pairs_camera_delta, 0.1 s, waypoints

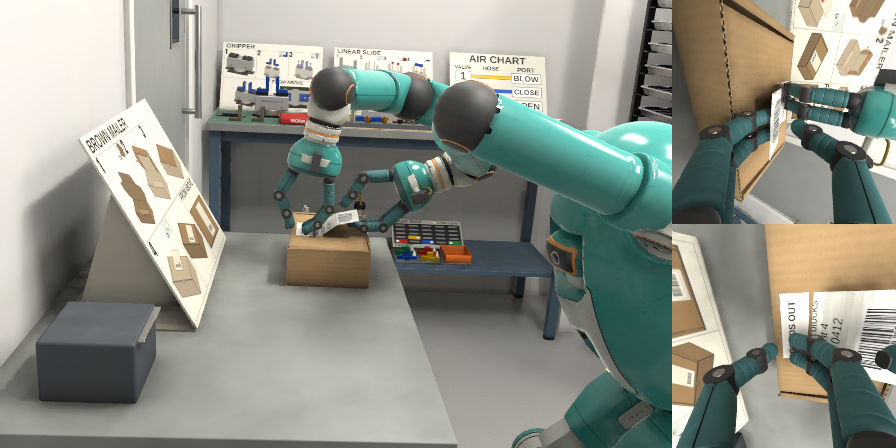R -63 -3 1300, -25 93 27, 97 23 10, 12, tips 0 -16 146, 12 13 146, -12 13 146. L 27 -25 1318, -93 37 8, -38 -88 -29, 17, tips 0 16 145, 12 -18 146, -12 -18 146. Base. Camera 451, 5 -96 -28

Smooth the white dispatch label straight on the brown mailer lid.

R: position x=-2 y=+2 z=+2 rotation rx=+0.0 ry=+0.0 rz=+0.1 grip=+3 thumb thumb_x=+0 thumb_y=+0 thumb_z=+0 index index_x=+0 index_y=+3 index_z=+1 middle middle_x=+0 middle_y=+3 middle_z=+2 | L: position x=-1 y=+0 z=+0 rotation rx=+0.0 ry=+0.3 rz=+0.1 grip=-3 thumb thumb_x=+0 thumb_y=-1 thumb_z=+0 index index_x=+0 index_y=+2 index_z=+0 middle middle_x=+0 middle_y=+4 middle_z=+1 | base forward=+0 left=+0 turn_left=+0.0
